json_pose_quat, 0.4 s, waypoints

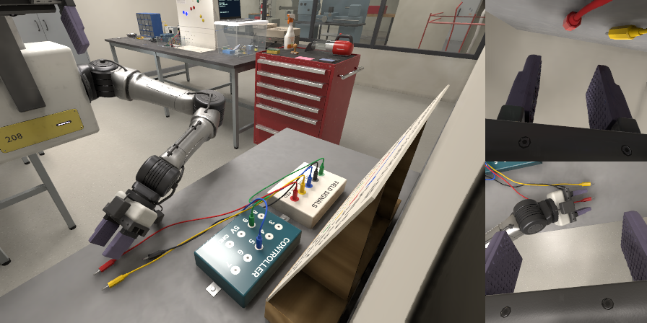R 521 -10 429, 42 0 -91, 0 -100 0, 94. L 532 -37 58, 8 -86 -50, 100 9 0, 44. Camera 961 -95 481, -56 62 -55, 75 67 0
{"right": {"position": [0.521, -0.010, 0.429], "rotation": [0.001, 0.976, 0.000, 0.216], "gripper": 0.094}, "left": {"position": [0.532, -0.037, 0.058], "rotation": [0.370, 0.585, 0.639, -0.336], "gripper": 0.044}}

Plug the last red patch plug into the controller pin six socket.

{"right": {"position": [0.521, -0.011, 0.429]}, "left": {"position": [0.531, -0.041, 0.021], "rotation": [0.364, 0.595, 0.630, -0.342], "gripper": 0.019}}
